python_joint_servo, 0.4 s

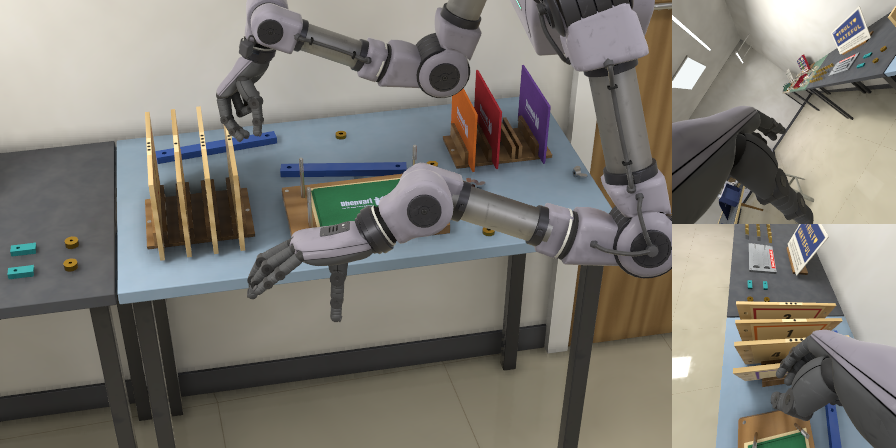R joints 13 -1 101 3 -96 36, 492 -232 221, -23 40 -89, 81 -42 -40, 19, tips 15 31 124, 22 66 126, 5 63 125, -11 40 66, -27 37 60. L joints -20 18 130 0 -50 0, 433 342 297, 41 23 -89, -91 21 -36, 96, tips 15 12 123, 26 -105 124, 5 -106 125, -16 -106 122, -40 -102 103. Torso joints 645. Base. Camera 445 1501 1264, -5 -81 -59, -100 8 -3
right.servo_j([0.228, -0.019, 1.760, 0.050, -1.675, 0.620])
right.gripper.move(0.019)
right.move_thumb(0.015, 0.031, 0.124)
right.move_index(0.022, 0.066, 0.126)
right.move_middle(0.005, 0.063, 0.125)
right.move_ring(-0.011, 0.040, 0.066)
right.move_little(-0.027, 0.037, 0.060)
left.servo_j([-0.352, 0.313, 2.270, -0.001, -0.867, -0.002])
left.gripper.move(0.096)
left.move_thumb(0.015, 0.012, 0.123)
left.move_index(0.026, -0.105, 0.124)
left.move_middle(0.005, -0.106, 0.125)
left.move_ring(-0.016, -0.106, 0.122)
left.move_little(-0.040, -0.102, 0.103)
torso.move(0.645)
base.move(0.000, 0.000, 0.000)

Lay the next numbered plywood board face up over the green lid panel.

right.servo_j([0.404, 0.040, 1.473, 0.116, -1.314, 0.099])
right.gripper.move(0.020)
right.move_thumb(0.015, 0.029, 0.124)
right.move_index(0.022, 0.064, 0.125)
right.move_middle(0.005, 0.065, 0.125)
right.move_ring(-0.012, 0.040, 0.065)
left.servo_j([-0.353, 0.316, 2.270, 0.000, -0.867, 0.001])
